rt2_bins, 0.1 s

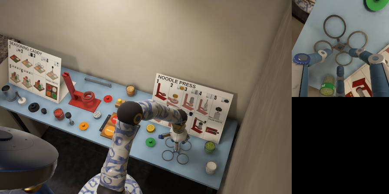R 425 -247 838, 1 0 -100, 99 -12 1, 44, tips 0 -30 146, 26 15 147, -26 15 147. Base. Camera -314 -253 2195, 60 13 -79, 14 -99 -5

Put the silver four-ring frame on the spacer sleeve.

0 128 128 127 128 128 128 176 128 128 128 128 128 128 128 128 128 128 128 128
